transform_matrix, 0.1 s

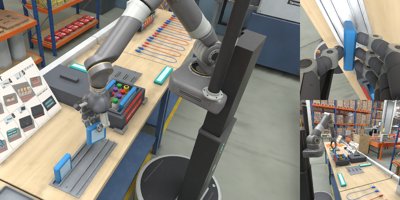R 266 524 179, 4 1 -100, 97 -23 3, 17, tips 0 -22 176, 30 18 178, 0 18 178, -30 18 179. Base. Camera -308 1117 965, 39 -69 -61, -81 -57 12
matrix: 0.225 0.974 0.037 0.266 0.974 -0.226 0.010 0.524 0.018 0.033 -0.999 0.179; gripper: 0.017; thumb: 0.000 -0.022 0.176; index: 0.030 0.018 0.178; middle: 0.000 0.018 0.178; ring: -0.030 0.018 0.179
base: 0.000 0.000 0.000

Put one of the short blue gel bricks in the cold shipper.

matrix: 0.374 0.927 0.028 0.288 0.927 -0.374 -0.005 0.470 0.005 0.028 -1.000 0.196; gripper: 0.002; thumb: 0.000 -0.005 0.170; index: 0.030 0.009 0.175; middle: 0.000 0.012 0.175; ring: -0.030 0.009 0.175
